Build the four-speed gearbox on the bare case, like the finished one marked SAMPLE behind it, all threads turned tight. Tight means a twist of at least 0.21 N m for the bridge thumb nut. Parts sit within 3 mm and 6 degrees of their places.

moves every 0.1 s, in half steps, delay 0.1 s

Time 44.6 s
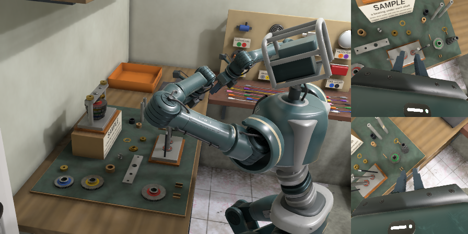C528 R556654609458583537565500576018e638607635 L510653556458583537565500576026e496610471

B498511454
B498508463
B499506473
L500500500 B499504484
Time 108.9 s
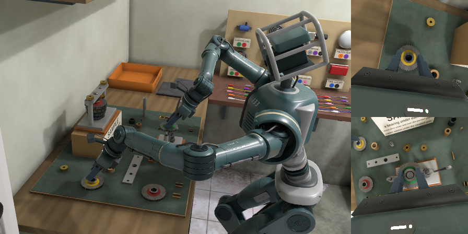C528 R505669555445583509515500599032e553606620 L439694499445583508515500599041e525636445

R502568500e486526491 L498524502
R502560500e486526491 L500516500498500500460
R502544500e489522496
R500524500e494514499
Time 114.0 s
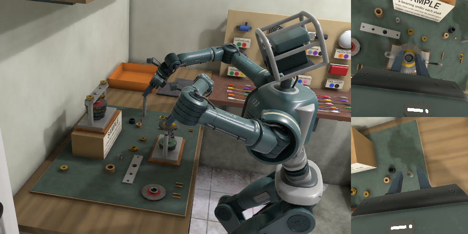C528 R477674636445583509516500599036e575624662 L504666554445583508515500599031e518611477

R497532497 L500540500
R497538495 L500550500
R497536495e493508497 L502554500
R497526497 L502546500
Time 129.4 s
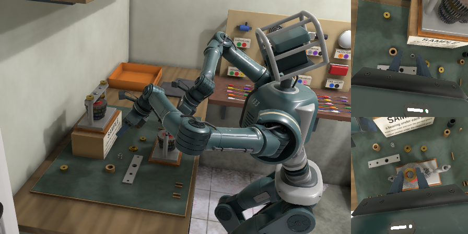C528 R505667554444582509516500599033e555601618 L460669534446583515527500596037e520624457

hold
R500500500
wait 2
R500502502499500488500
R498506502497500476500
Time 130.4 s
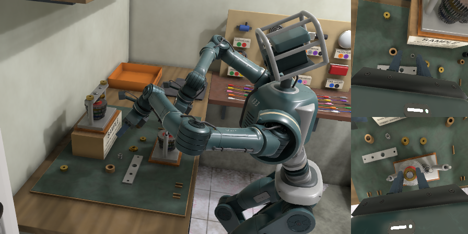C528 R505669555461592506516500599033e553605620 L460669534446583515527500596037e520624457

R504502501e503494497
R506500501500500502500
R504500499502500508500
R502502500504500518500
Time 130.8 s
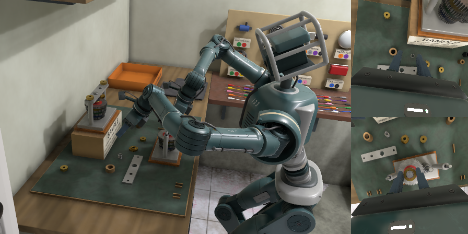C528 R506669554461592506516500599033e553605620 L460669534446583515527500596037e520624457

R502502500503500522500
R500502500503500522500
R498502500502500518500
R498504498503500512500
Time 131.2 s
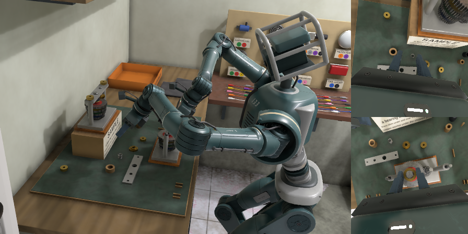C528 R505670555448585508516500599033e555602619 L460669534446583515527500596037e520624457

R500504500501500506500
R500502500
hold
hold
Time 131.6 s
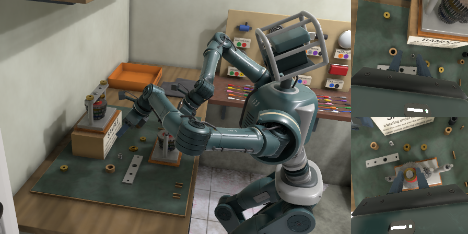C528 R505670554444583509516500599033e555602618 L460669534446583515527500596037e520624457

R500508500
R500516500
R500526500
R500530500
R500524500
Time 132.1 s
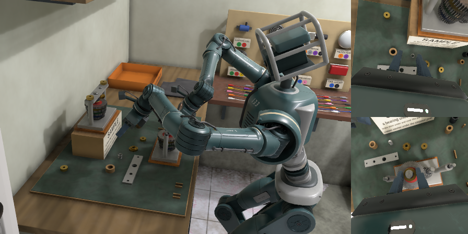C528 R505673554444583509516500599033e554603618 L460669534446583515527500596037e520624457

R500512500
R500506500
R500502500500500500510 L500498500
R500500500500500500507 L500488500
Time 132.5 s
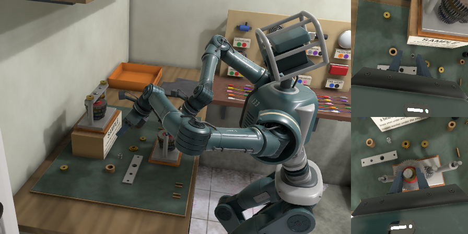C528 R505677555444583509516500599033e553605617 L460669534446583515527500596037e520624457

R500498500 L501472504500504500500
R500486500 L505458515500514500500
R500470500 L510450525500526500500
R498444502 L511456532500534500500e503482503
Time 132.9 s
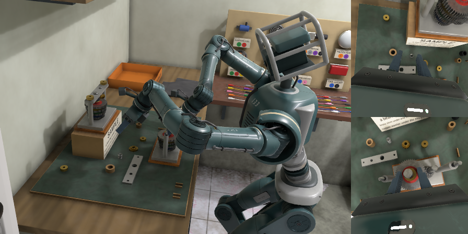C528 R505676554444583509516500599040e553604617 L461664535447583517531500595037e520622457

R498422509 L513468538500538500500
R496412528 L515482540500540500500
R493424551 L515498540500540500500
R488470576e532492563 L515516540500540500500
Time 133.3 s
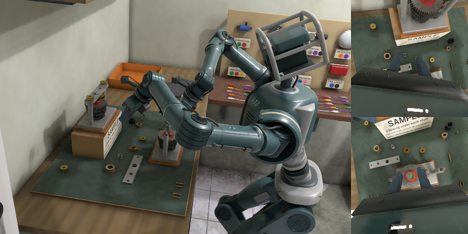C528 R505661557444583508515500599040e557599621 L464657542453583531555500583037e520620458

R485520591 L515532540500540500500
R474550596 L514554538500540500500
R465558592502500500504 L514574536500538500500
R453556586 L516590535500538500500
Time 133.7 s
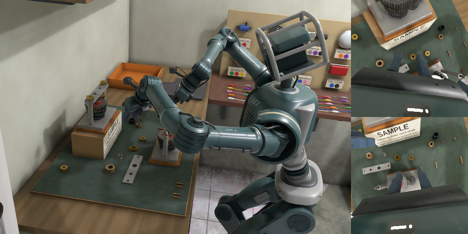C528 R501661574444583508515501599040e563601636 L467663551464583542577500564037e518625460

R444552582 L516596533500536500500
R436548580 L513594530500532500500
R431546577e497538521 L509586523502524500500
R424544574500500500500e493536514 L507566513502514500500
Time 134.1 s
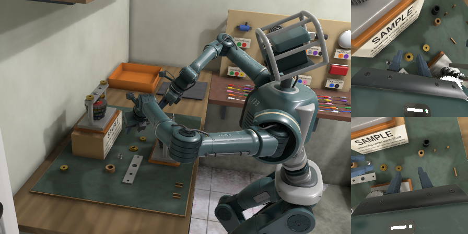C528 R490673592445583509515500599044e564610645 L470682558476583550590501543037e516635463

R421542571e487538505 L503544505500506500500
R421540571 L500520500
R423540568
R433544558
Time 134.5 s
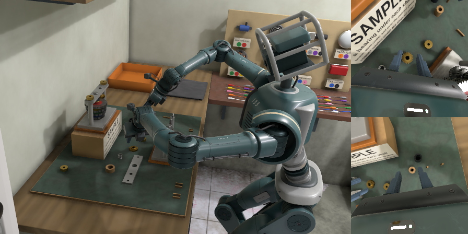C528 R474682607445583509515500599044e561618647 L470692559480583552593500536037e515640464

R446548545
R467542526
R488532509
R498518498
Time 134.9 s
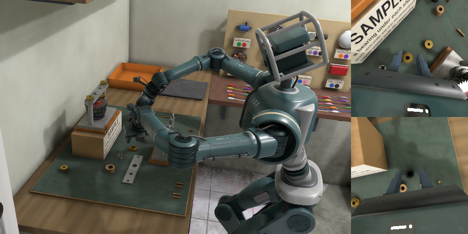C528 R463691617445583508515500599044e558627646 L470692559479583552593500537037e515640464

hold
hold
hold
hold
L500512500500500500494
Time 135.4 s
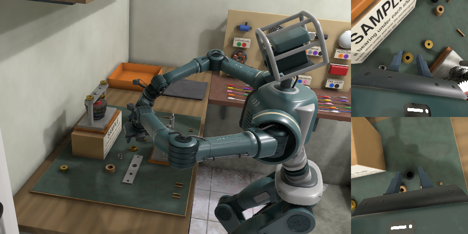C528 R463693617444583509515500599044e557628645 L470692559479583552593500537037e515640464

L498526500e497506505
L498532502e497506505
L498530502
L500524500
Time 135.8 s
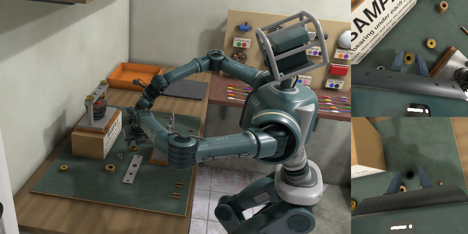C528 R463693617444583509515500599044e557628645 L470696559479583552593500537031e515641464

L500514500
L500506500
hold
L500502500500500500469
hold
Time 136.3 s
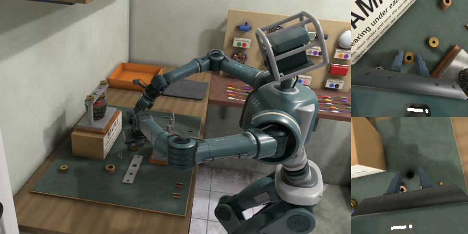C528 R463693617444583508515500599044e557628645 L470699559479583552593500537031e515643465

hold
hold
L500500500
L500488500
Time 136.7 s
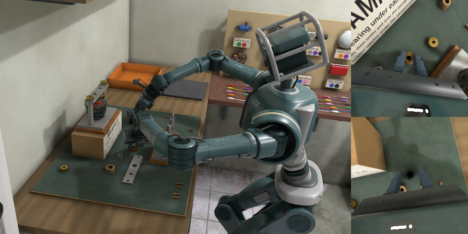C528 R463693617444583509515500599044e557628645 L470699560479583552593500537023e515643465

L500468500500498500500
L502440502500496500500
L509422502500492500500
L517410504500484500500
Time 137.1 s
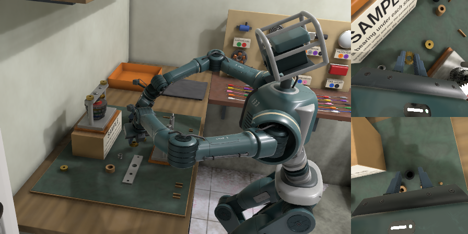C528 R463693617444583509515500599044e557628645 L471691560478583551592500538023e515640464

L526406507500478500500
L533404511500472500500
L538408512500468500500e506436511
L541414511500464500500
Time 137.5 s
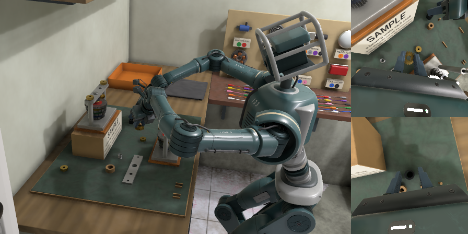C528 R463693617444583509515500599044e557628645 L475674561471583548586500551023e516630464

L543420509500462500500
L545432510500462500500
L543444511500462500500
L545458510500462500500
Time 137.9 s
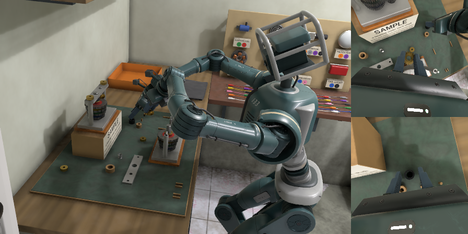C528 R463693617444583509515500599044e557628645 L486656563458583537567501574023e518617468

L545474509500462500500
L545494509502464500500e509462539
L545508510502462500500
L547522510500462500500
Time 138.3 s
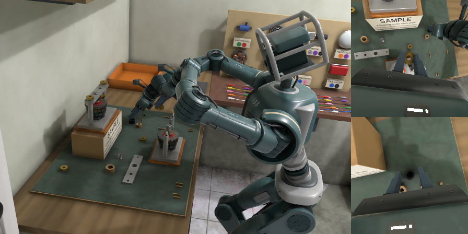C528 R463693617444583509515500599044e557628645 L495652565450583525545500589023e519609475

L547530510500462498500
L543536507500466498500
L536538504500472500500
L523538503500482500500
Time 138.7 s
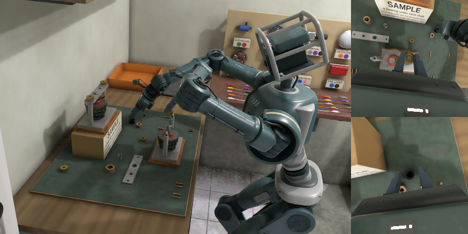C528 R463693617444583509515500599044e557628645 L504658567445583511521500598023e519605486

L511530502
L502518500
L500506500
hold
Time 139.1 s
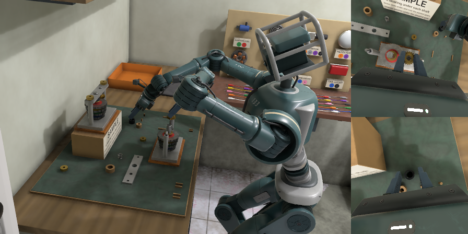C528 R463693617444583509515500599044e557628645 L506664567445583508515500599023e519606491

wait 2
L500502500
L500506500
L500508500
L502510500
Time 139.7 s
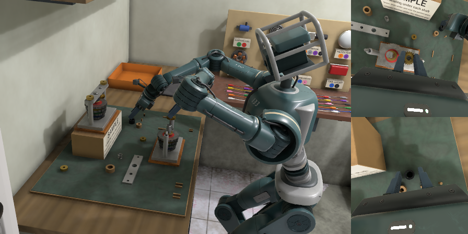C528 R463693617444583509515500599044e557628645 L506664567445583508515500599023e519606491

L502510500
L500510502
L500508500
L500504500
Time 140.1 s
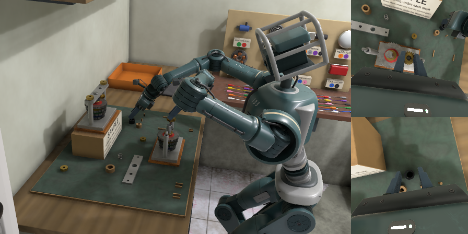C528 R463693617444583509515500599044e557628645 L506666567445583508515500599023e518607491

hold
hold
L500510500
L500520500
L500534500
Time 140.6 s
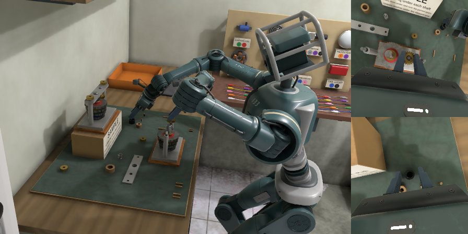C528 R463693617444583509515500599044e557628645 L506668567445583508515500599023e518608491

L500538500
L502532500
L500520500
L500508500502500500500
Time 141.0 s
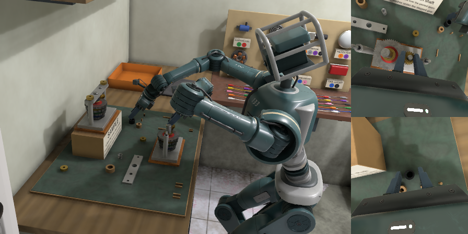C528 R463693617444583509515500599044e557628645 L506675567445583508515500599023e516611493

L500502500502500500510
L500500500500500500506
hold
hold
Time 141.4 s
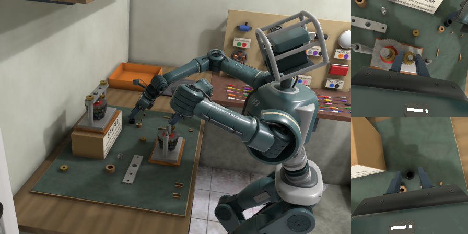C528 R463693617444583509515500599044e557628645 L506675567445583508515500599029e516612493

L500498500
L500486500
L500470500e509480494
L498444498e514468489
